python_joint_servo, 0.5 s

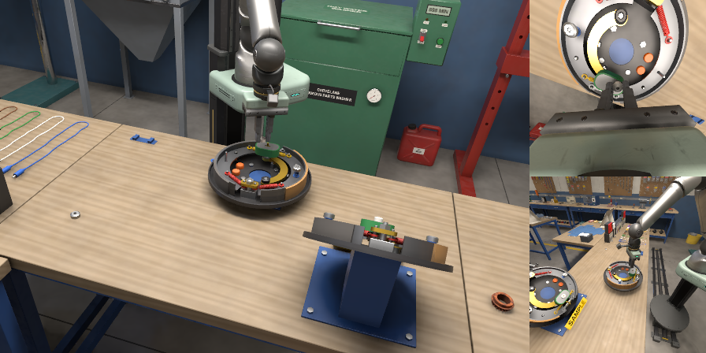R joints 50 28 22 109 -15 46 2, 451 -258 933, 0 0 -100, -37 -93 0, 17. Torso joints 511. Base. Camera 1275 -892 1507, -65 51 -56, 58 81 7
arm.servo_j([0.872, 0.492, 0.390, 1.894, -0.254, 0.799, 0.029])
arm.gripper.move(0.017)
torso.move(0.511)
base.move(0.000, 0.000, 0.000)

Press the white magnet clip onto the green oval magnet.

arm.servo_j([0.847, 0.470, 0.395, 1.932, -0.246, 0.785, 0.060])
arm.gripper.move(0.000)
